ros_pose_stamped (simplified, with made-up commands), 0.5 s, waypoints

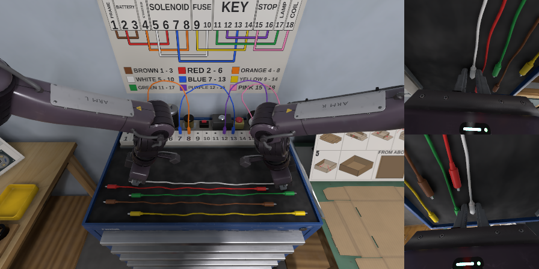R 473 -257 15, -1 -38 -93, 100 -2 0, 17. L 484 213 19, 0 38 -93, -100 1 0, 18. Base. Head 0 46. Camera 137 0 585, 70 0 -72, 0 -100 0
right_pose: {position: {x: 0.4727, y: -0.2572, z: 0.0149}, orientation: {x: 0.700, y: 0.688, z: -0.138, w: 0.133}}
right_gripper: {position: 0.0173}
left_pose: {position: {x: 0.4844, y: 0.2130, z: 0.0193}, orientation: {x: -0.690, y: 0.698, z: 0.136, w: 0.136}}
left_gripper: {position: 0.0180}
base: {forward: 0.0000, left: 0.0000, turn_left: 0.000}
head: {pan: 0.002, tilt: 0.797}

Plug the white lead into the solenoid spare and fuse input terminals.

right_pose: {position: {x: 0.4729, y: -0.2576, z: 0.0131}, orientation: {x: 0.695, y: 0.694, z: -0.133, w: 0.134}}
right_gripper: {position: 0.0176}
left_pose: {position: {x: 0.4844, y: 0.2130, z: 0.0133}, orientation: {x: -0.690, y: 0.699, z: 0.132, w: 0.134}}
base: {forward: -0.0001, left: -0.0001, turn_left: 0.000}
